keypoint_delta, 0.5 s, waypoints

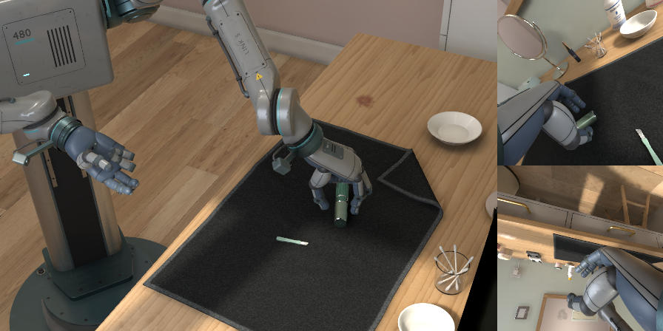R -263 816 987, 59 -32 -75, 54 84 7, 42, tips 15 19 122, 24 76 123, 6 76 123, -8 31 78, -18 32 70. L 116 916 1007, 0 100 4, -99 0 11, 38, tips 15 -21 122, 24 -74 123, 6 -74 123, -8 -32 78, -18 -32 70. Camera 961, -3 63 78, 100 5 0

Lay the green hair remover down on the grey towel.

R500500500498496500502503501t500499500i500500500m500500500r500500500l500500500 L467441530492499515509500479t500506500i500495500m500495500r500500500l500500501
